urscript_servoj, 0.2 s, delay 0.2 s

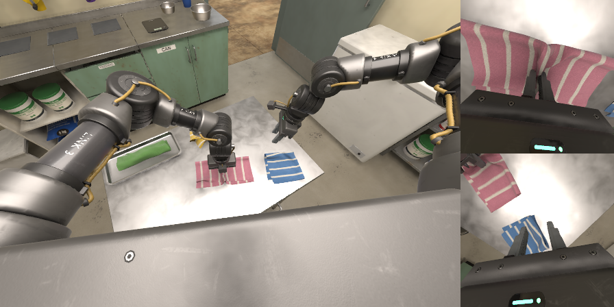R joints 98 42 -120 112 -51 -4 82, 489 -237 986, 9 21 -97, 96 -27 3, 39. L joints 81 -8 -123 88 -58 -8 6, 418 -3 854, 1 0 -100, 0 -100 0, 8. Torso joints 853. Base. Head -7 60. Camera 115 3 1533, 49 -7 -87, -12 -99 1
servoj([1.7024, 0.7323, -2.0971, 1.9594, -0.8904, -0.0654, 1.4360]) # right
rq_move(164) # right
servoj([1.4190, -0.1376, -2.1533, 1.5372, -1.0172, -0.1388, 0.1078]) # left
rq_move(237) # left
set_torso([0.853])
set_base([0.000, 0.000, 0.0000])
set_head([-0.1216, 1.0503])

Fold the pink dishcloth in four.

servoj([1.7030, 0.7324, -2.0970, 1.9611, -0.8909, -0.0662, 1.4374]) # right
servoj([1.4826, -0.1219, -2.1017, 1.6132, -1.0649, -0.1071, 0.1563]) # left
rq_move(244) # left
set_base([0.000, 0.000, -0.0001])
